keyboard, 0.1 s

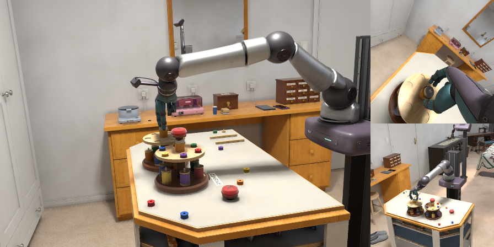R -93 267 1155, -1 100 5, -18 -5 98, 41, tips 15 17 125, 23 73 126, 6 73 125, -10 40 66, -22 40 57. Base. Camera 432, -1 23 97, 100 5 0

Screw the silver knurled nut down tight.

> w1 q5 x1 thumb 0 3 0
